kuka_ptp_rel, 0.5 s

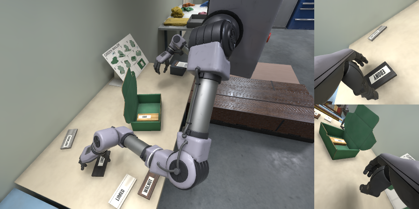R joints 4 1 119 40 -93 -46, 450 -150 133, 9 15 -98, 49 85 17, 31, tips 14 24 124, 23 70 125, 5 70 125, -13 71 121, -33 70 110. L joints -20 45 102 15 -51 49, 395 534 49, 0 0 -100, -88 -47 0, 86, tips 15 4 124, 25 -97 126, 5 -97 125, -15 -97 122, -38 -95 107. Torso joints 494. Base. Camera -71 652 714, 43 -59 -68, -84 -53 -7

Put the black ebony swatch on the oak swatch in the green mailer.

R: PTP_REL {A1 0.04, A2 -0.22, A3 -0.06, A4 -0.16, A5 -0.03, A6 -0.08}
R: GRIP(30.8)
L: PTP_REL {A1 3.31, A2 -5.78, A3 -5.12, A4 -3.34, A5 0.95, A6 -2.51}
L: GRIP(61.4)
L: SET_thumb({thumb_x 0.0, thumb_y -13.0, thumb_z 0.1})
L: SET_index({index_x -1.5, index_y 13.4, index_z 0.0})
L: SET_middle({middle_x 0.0, middle_y 14.0, middle_z -0.5})
L: SET_ring({ring_x 1.5, ring_y 14.0, ring_z 0.0})
L: SET_little({little_x 2.4, little_y 11.7, little_z 3.3})
